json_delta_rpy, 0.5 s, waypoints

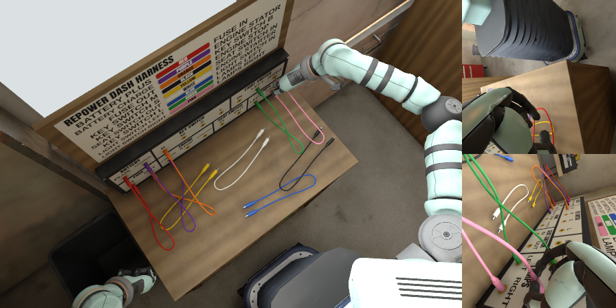R 636 -266 121, 45 -6 -89, 12 99 -1, 1, tips 15 28 90, 19 46 92, 6 38 53. L 445 343 144, 60 3 -80, 52 74 42, 10, tips 14 -23 90, 14 -56 91, 5 -36 63. Base. Camera 302 155 1075, 25 -18 -95, -59 -81 0

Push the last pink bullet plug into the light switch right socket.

{"right": {"position": {"x": 7.9, "y": 0.1, "z": 1.0}, "rotation": {"roll": 0.0, "pitch": -0.1, "yaw": 0.0}, "grip": 0.00, "thumb": {"thumb_x": 3.0, "thumb_y": 8.0, "thumb_z": -4.0}, "index": {"index_x": -1.0, "index_y": -8.0, "index_z": -4.9}, "middle": {"middle_x": 0.0, "middle_y": 0.0, "middle_z": 0.1}}, "left": {"position": {"x": 0.2, "y": -0.1, "z": 0.1}, "rotation": {"roll": 0.0, "pitch": -0.1, "yaw": 0.0}, "thumb": {"thumb_x": -0.3, "thumb_y": -0.4, "thumb_z": -0.2}, "index": {"index_x": -0.5, "index_y": -0.1, "index_z": 0.0}, "middle": {"middle_x": -0.4, "middle_y": -0.1, "middle_z": 0.0}}, "base": {"forward": 0.1, "left": 0.0, "turn_left": 0.0}}
